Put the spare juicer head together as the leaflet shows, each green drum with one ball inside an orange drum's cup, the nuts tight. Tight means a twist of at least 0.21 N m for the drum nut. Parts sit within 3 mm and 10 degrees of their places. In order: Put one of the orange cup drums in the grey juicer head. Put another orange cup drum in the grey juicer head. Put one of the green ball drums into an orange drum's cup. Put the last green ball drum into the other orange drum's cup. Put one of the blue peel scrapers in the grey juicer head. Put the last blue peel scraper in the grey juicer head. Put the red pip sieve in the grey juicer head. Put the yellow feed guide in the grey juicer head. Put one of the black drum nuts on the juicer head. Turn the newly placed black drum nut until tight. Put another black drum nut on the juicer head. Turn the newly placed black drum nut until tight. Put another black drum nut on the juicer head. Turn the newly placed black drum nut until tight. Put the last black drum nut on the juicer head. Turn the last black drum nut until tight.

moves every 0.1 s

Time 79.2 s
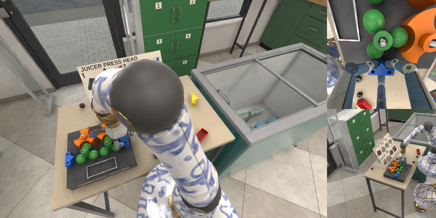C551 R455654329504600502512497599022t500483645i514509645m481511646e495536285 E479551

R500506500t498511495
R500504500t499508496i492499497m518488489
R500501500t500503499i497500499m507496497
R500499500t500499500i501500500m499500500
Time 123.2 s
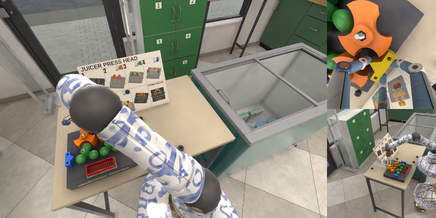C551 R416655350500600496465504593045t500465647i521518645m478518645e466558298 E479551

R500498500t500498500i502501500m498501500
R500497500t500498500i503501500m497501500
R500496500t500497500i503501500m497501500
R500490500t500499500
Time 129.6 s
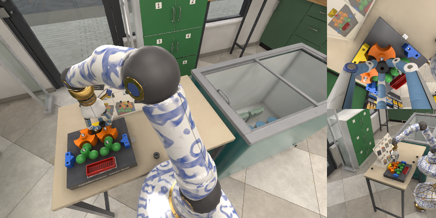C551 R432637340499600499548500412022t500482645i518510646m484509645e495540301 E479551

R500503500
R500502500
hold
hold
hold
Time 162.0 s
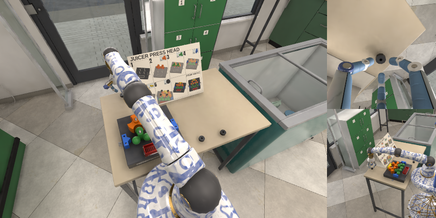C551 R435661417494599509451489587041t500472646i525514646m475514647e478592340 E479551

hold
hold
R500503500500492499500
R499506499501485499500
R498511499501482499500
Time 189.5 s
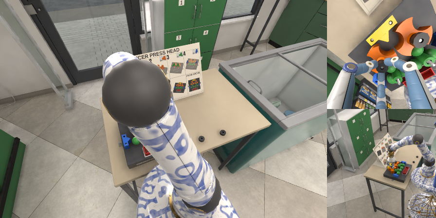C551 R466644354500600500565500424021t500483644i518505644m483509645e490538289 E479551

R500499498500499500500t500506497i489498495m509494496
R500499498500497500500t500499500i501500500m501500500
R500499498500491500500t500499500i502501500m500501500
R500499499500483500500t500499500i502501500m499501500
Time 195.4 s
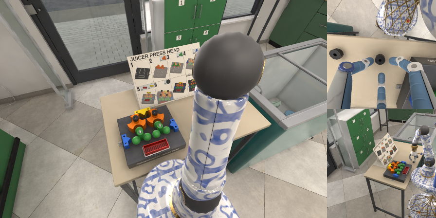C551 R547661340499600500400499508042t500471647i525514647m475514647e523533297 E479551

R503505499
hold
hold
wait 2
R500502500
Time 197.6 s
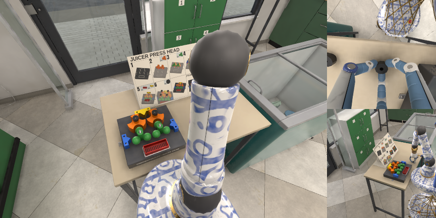C551 R547669340500600500400500507022t500481645i517509645m484510645e523536306 E479551

hold
R499493500500499500500
R496485500500497499500
R490477500500492499500
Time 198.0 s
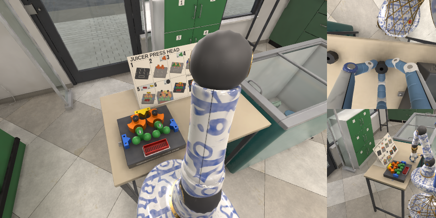C551 R547666340500600500400500505022t500481645i517509645m483510645e522535303 E479551

R483473501500485500500
R473469503500476500500
R462467504500466500500t500516492i477490486m522486485
R451467505499457500500
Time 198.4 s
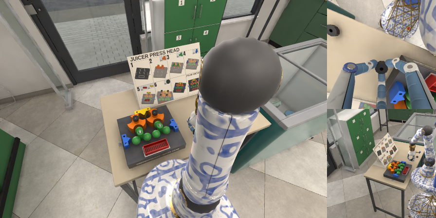C551 R538655341500600501402501479022t500481645i517509645m483510645e524530287 E479551

R444468506499451500500
R441471507499449501500
R441474506499449501500
R446480505499454501500
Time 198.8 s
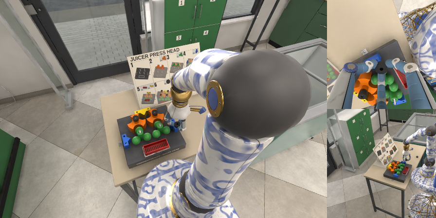C551 R512641344501600500446501416022t500481645i516509645m483509645e524529280 E479551

R454485505500460501500
R465491504500469502500
R476496503499479501500
R487501502499489501500
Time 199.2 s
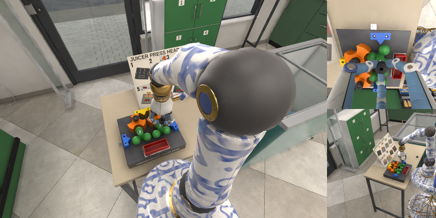C551 R497637345501600500489500401022t500481645i516509645m483509645e521530282 E479551

R494503501500495501500
R498503500
R499503500
R500502500
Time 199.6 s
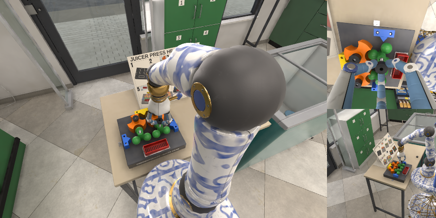C551 R495638345500600500494500400022t500481645i516509645m483509645e520530283 E479551

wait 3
Ri477490487m524487485
R500500500
hold
hold
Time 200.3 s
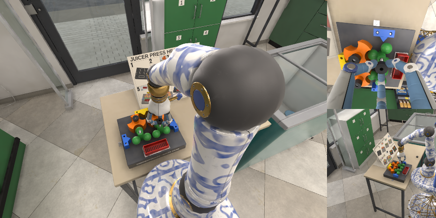C551 R495638345500600500494500400022t500481645i516509645m483510645e520530283 E479551

R501502500500499500500
R501504500
R501506500
R500507500
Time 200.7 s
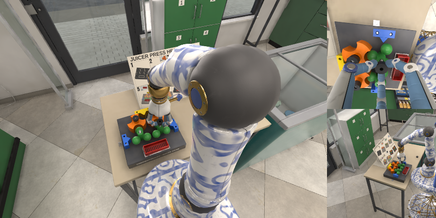C551 R496640345500600500494500400022t500481645i516509645m483510645e520530283 E479551

R500508500
R500508500
R500507500
R500506500
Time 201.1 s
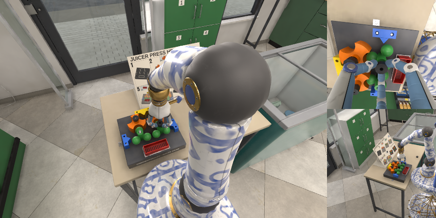C551 R496644345500600500494500400022t500481645i516509645m483510645e518530285 E479551

hold
R500501500
hold
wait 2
R500501500500508500500t500522487i470486479m531482476
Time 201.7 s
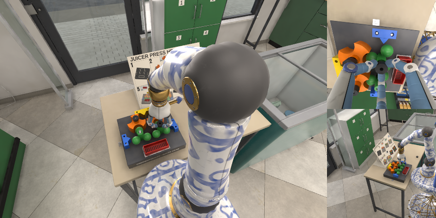C551 R496644345500600500493500400022t500481645i516509645m483510645e518530286 E479551

R500501500500518500500t500524486i468485477m532482474
R500500500500533500500m532481474
R500500500500546500500
R500500500500556500500
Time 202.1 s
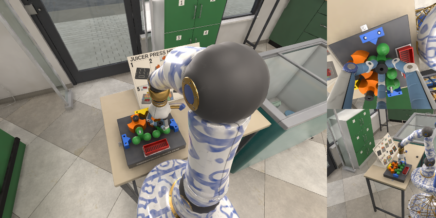C551 R496644345500600500444500417022t500482644i516509645m483510645e518530286 E479551

R500500500500560500500
R500500500500562500500
R501500500500562500500
R501500500500562499500
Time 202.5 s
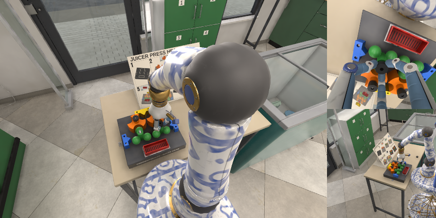C551 R496644345500600500400500491022t500482644i516509645m484510645e518530285 E479551

R500500500500562499500
R500500500500562500500i467486477
R501500500500562500500
R501500500500563500500
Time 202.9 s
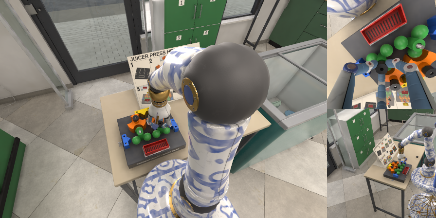C551 R496644345500600500423500564022t500482644i516509645m484510645e518530285 E479551

R501500500500562500500
R501500500500562500500
R501501500500562500500e495500499
R501500500500562500500
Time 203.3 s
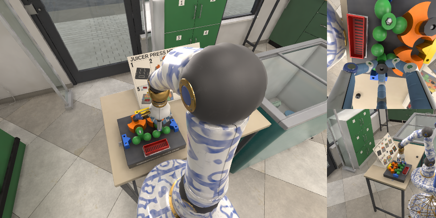C551 R495644345500600500513500599022t500482644i516509645m484510645e517530285 E479551

R501500500500562500500
R501501500500562500500
R501500500500562499500
R501500500500563499500
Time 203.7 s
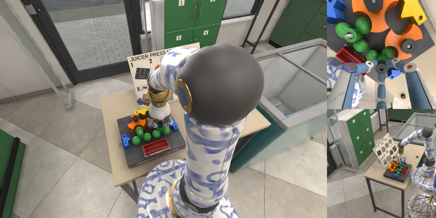C551 R495644345500600500585500552022t500482644i516509645m484510645e516530285 E479551

R501501500500562500500
R501500500500563500500
R501500500500562500500
R500501499500559500500t500523487i467487476m532480473
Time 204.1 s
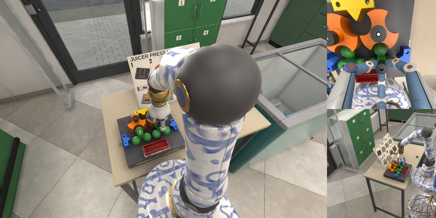C551 R495644345500600500594500467022t500482644i516509645m483510645e516530285 E479551

R500500499500554500500t500517491i475488484m526484482
R500500499500541500500t500506498i490496496m510494496
R500501499500524500500t500499500i500500501m500500501
R500501500500504500500t500499500i500501500m499501500
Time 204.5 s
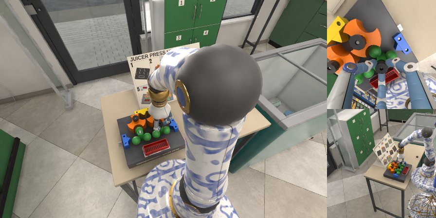C551 R495644345500600500568500426024t500480645i518509645m483510645e515530285 E479551

R500501500500487500500t500499499i501501499m498501499
R500501500500468500500t500499499i501502499m498501499
R500500499500452500500t500497500i503502500m497502500
R500500499500443500500t500497500i502502500
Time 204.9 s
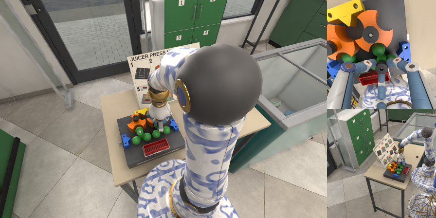C551 R495644345500600500591500459029t500478644i519511645m480512645e516530285 E479551

R500500500500440500500i503502500
R500500500500438500500t500497501i503502501m497501501
R500500500500438500500t500497501i503502501m497501501
R501499500500438500500t500497501m497501501
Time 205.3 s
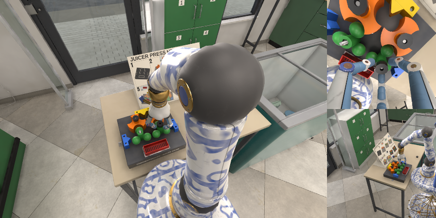C551 R495645345500600500584500554037t500474645i523513646m477513646e516530285 E479551

R501499500500438500500t500497501i502501501
R501500500500438500500
R500500500499438500500
R500500500499438500500
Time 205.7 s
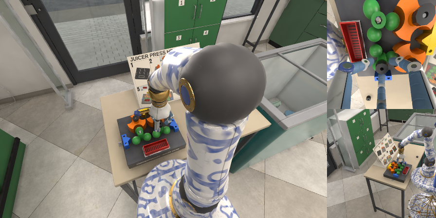C551 R496644345500600500511500599040t500472646i524514647m476514646e517530285 E479551

R500500500500437500500
R500500500500438500500
R500500500500438500500
R500500501500439500500
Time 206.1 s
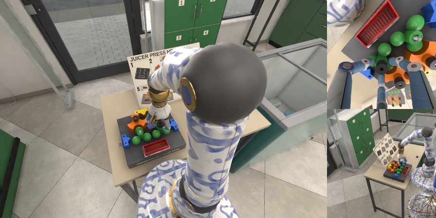C551 R496645345500600500429500571040t500472646i524514647m476514646e517530285 E479551

R500500500500438500500
R500499500500437500500
R500499500499438500500
R500500500499438500500
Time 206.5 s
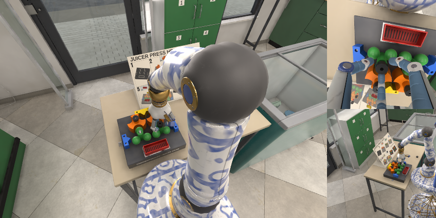C551 R496644345500600500401500490040t500472646i524514647m476514646e517530286 E479551

R500500500500438500500t500502500i498499500m502499500
R500500500500440500500t500508500i496498500m506496500
R500500500500446500500t500510500m508495500
R500500500500459500500t500504500i496498500m504498500
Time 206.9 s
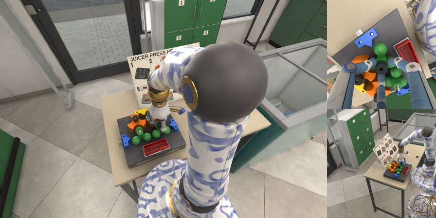C551 R496644345500600500440500420029t500479647i521512647m481511647e518530286 E479551

R500500500500475500500t500504500i496498500m504498500
R500500500500495500500t500499500i496498500m500501500
R500500500500513500500t500501500i499499500m502500500
R501500500500532500500t500511495i487492493m515492492
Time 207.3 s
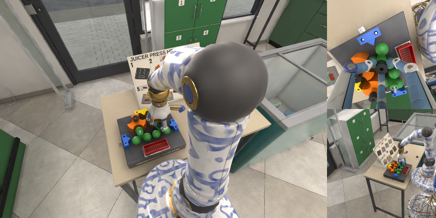C551 R496644345500600500439500420027t500478647i518510647m481511647e518530286 E479551

R500500500500547500500t500520490i478487486m524486485
R500500500500557500500m523485485
R500499500501560500500t500518491i477490486m523484485
R500499500501561500500t500520489i474490484m524482483
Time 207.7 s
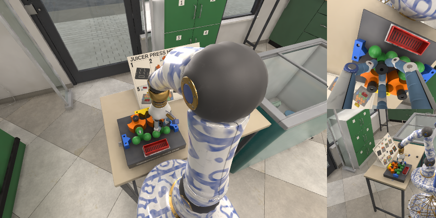C551 R496645345500600500401500489022t500481646i518507645m484511646e518530286 E479551

R500499500500562500500t500521489i473489483m525481482
R500499500500563500500i473490483
R500499500500563500500m524480482e496500498
R500499500500562500500
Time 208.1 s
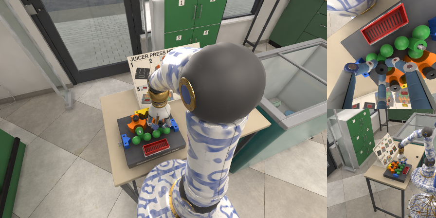C551 R496645345500600500430500571022t500482645i517508645m484511646e517530286 E479551

R500499501500563500500
R501499501500562500500t500520489i473491484
R501499500500562500500
R501499500500562500500
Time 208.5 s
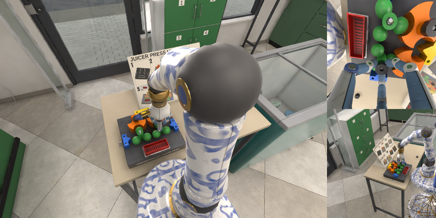C551 R496645345500600500501500600022t500482645i517508645m484511646e516530285 E479551

R501499500501562500500
R501499500501562500500
R501499500500562500500
R501499500500562500500i473492484m524480481
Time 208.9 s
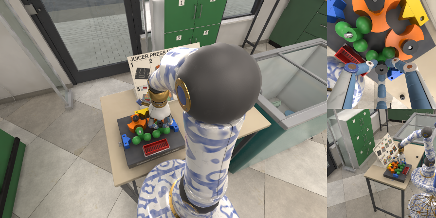C551 R495645345500600500584500554022t500481645i517508645m484510646e516530285 E479551

R501499500500563500500
R501499499500563500500
R501499499500562500500
R501499499500559499500
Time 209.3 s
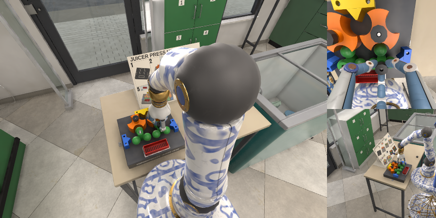C551 R495645345500600500595500467022t500481646i516509645m483510646e515531285 E479551

R501499499500555499500t500516492i480492489m521485487
R501499499500541500500t500506498i493498497m507494497
R501499499500526500500t500499500i501500500m500501500
R500499499500513500500t500499500i501501500m499500500
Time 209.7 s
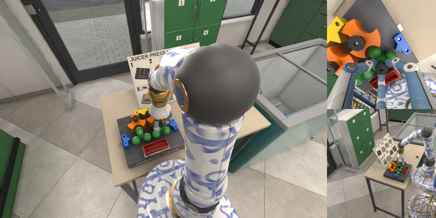C551 R496645345500600500565500424025t500479646i518509645m482511646e515531285 E479551

Rt500499500i501502500m499501500
Rt500499499i501502499m498500499
Rt500494500i504504500m495503500
Rt500493500i506505501m495503500
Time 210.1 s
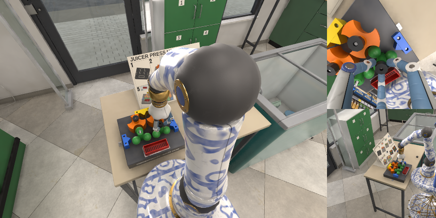C551 R496645345500600500564500423030t500477646i520511645m480512646e515531285 E479551

Ri505504501
R500500500500499500500i503502501m497501500
R500500500500492500500
R500500500500483500500
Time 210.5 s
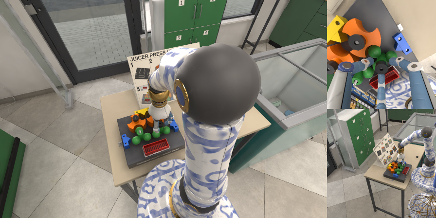C551 R495645345500600500570500429041t500471646i524514646m475514646e515531285 E479551

R500499500500467500500
R500499500500453500500
R501500500500444500500
R501500500500440500500
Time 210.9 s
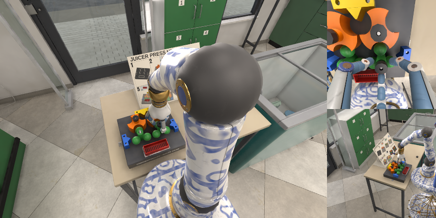C551 R496645345500600500599500489041t500471646i525514646m475514646e516530285 E479551

R500500500500438500500
R500500500500438500500
R500500500500438500500
R500500500499438500500
